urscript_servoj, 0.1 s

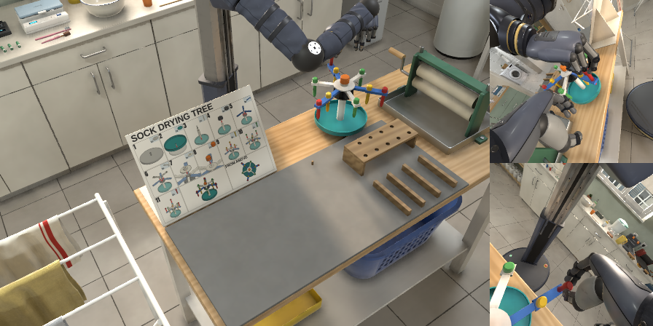R joints 54 11 -76 91 92 -93 -84, 335 46 1075, -1 0 -100, -95 32 1, 11, tips 15 32 124, 24 58 125, 7 58 124, -10 43 56, -22 42 50. L joints 21 49 -38 115 74 -66 -38, 405 159 1061, 0 0 -100, -20 98 0, 35, tips 15 -22 124, 23 -72 125, 6 -72 125, -10 -40 66, -21 -39 60. Torso joints 936. Base. Camera 685 -1387 1984, -32 63 -71, 91 41 -5
servoj([0.9481, 0.1856, -1.3270, 1.5863, 1.6118, -1.6241, -1.4687]) # right
rq_move(225) # right
set_thumb([0.015, 0.032, 0.124]) # right
set_index([0.024, 0.058, 0.125]) # right
set_middle([0.007, 0.058, 0.124]) # right
set_ring([-0.010, 0.043, 0.056]) # right
set_little([-0.022, 0.042, 0.050]) # right
servoj([0.3676, 0.8628, -0.6717, 2.0111, 1.2847, -1.1577, -0.6650]) # left
rq_move(162) # left
set_thumb([0.015, -0.022, 0.124]) # left
set_index([0.023, -0.072, 0.125]) # left
set_middle([0.006, -0.072, 0.125]) # left
set_ring([-0.010, -0.040, 0.066]) # left
set_little([-0.021, -0.039, 0.060]) # left
set_torso([0.936])
set_base([0.000, 0.000, 0.0000])

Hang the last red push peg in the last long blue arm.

servoj([0.9172, 0.1817, -1.3487, 1.5459, 1.5785, -1.5981, -1.5139]) # right
rq_move(255) # right
set_thumb([0.016, 0.041, 0.121]) # right
set_index([0.023, 0.054, 0.123]) # right
set_middle([0.006, 0.055, 0.123]) # right
set_ring([-0.010, 0.044, 0.056]) # right
set_little([-0.021, 0.041, 0.051]) # right
set_thumb([0.014, -0.021, 0.124]) # left
set_base([0.000, 0.000, -0.0001])
